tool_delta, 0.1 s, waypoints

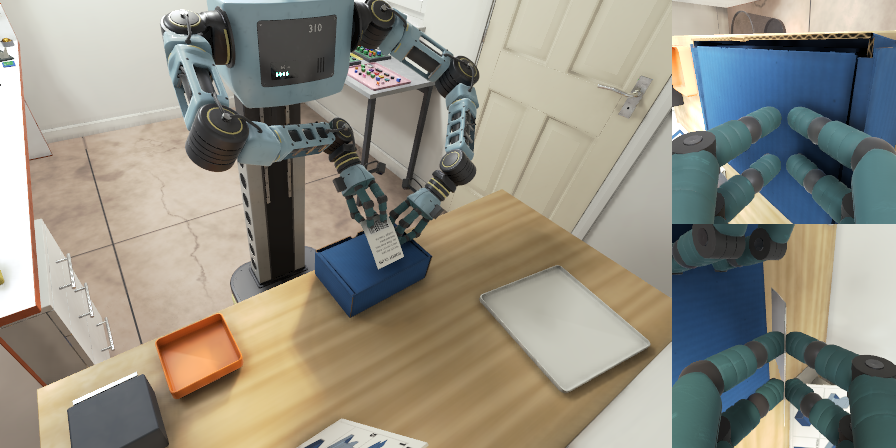R 119 558 651, 44 58 -69, 31 -82 -48, 0, tips 19 -5 130, 19 7 130, -19 6 130, -19 -6 130. L 185 635 693, -62 69 -37, 58 72 37, 3, tips 19 10 131, 19 -10 131, -19 -10 131, -19 10 131. Base. Camera 1513, 4 66 75, 100 -5 0

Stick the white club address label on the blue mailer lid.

R502476511502500499500t500503498i500494497m500492496r500507497 L500501501500500499501t500500500i500499500m500500500r500513503 B500500500
